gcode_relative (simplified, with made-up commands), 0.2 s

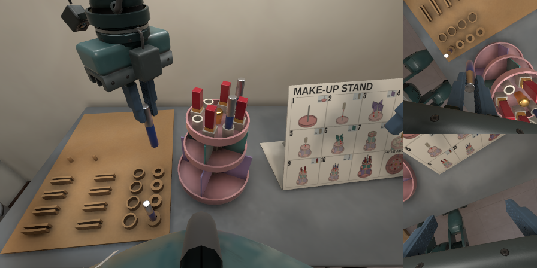R 302 -351 319, -1 -1 -100, -16 -99 1, 110. L 361 98 305, 0 1 -100, 77 -64 0, 15. Base. Camera 111 0 498, 71 0 -70, 0 -100 0

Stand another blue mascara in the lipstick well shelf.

T2 G91 G1 X23.6 Y-21.8 Z33.1 A0.0 B0.0 C0.3 S0.0
